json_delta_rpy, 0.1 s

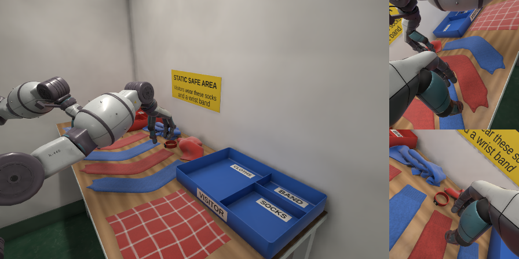R 762 -76 99, -1 -1 -100, 96 29 -1, 49, tips 22 23 153, 30 93 155, 6 93 154. L 487 18 101, -1 0 -100, -83 55 1, 50, tips 21 -23 153, 30 -93 155, 6 -93 154. Base. Camera 382 -884 477, 54 76 -36, 82 -57 1

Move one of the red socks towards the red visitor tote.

{"right": {"position": {"x": 1.7, "y": 4.4, "z": -12.9}, "rotation": {"roll": 0.0, "pitch": 0.0, "yaw": 0.4}}, "left": {"position": {"x": -2.5, "y": -5.9, "z": -11.8}, "rotation": {"roll": -0.2, "pitch": 0.0, "yaw": -0.8}}}
